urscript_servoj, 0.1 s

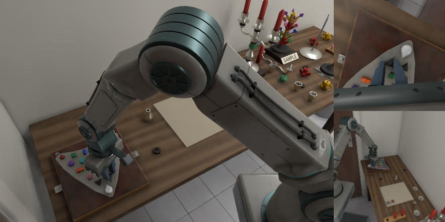R joints 12 45 -14 105 19 32 -6, 527 -194 50, 1 0 -100, 53 85 1, 17. Torso joints 518. Base. Camera 381 229 746, -4 -70 -71, -100 3 2
servoj([0.2138, 0.7893, -0.2394, 1.8270, 0.3336, 0.5613, -0.1132])
rq_move(215)
set_torso([0.518])
set_base([0.000, 0.000, 0.0000])

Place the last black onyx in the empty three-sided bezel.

servoj([0.2190, 0.8018, -0.2324, 1.8248, 0.3343, 0.5504, -0.1212])
rq_move(255)
set_base([0.000, 0.000, -0.0001])
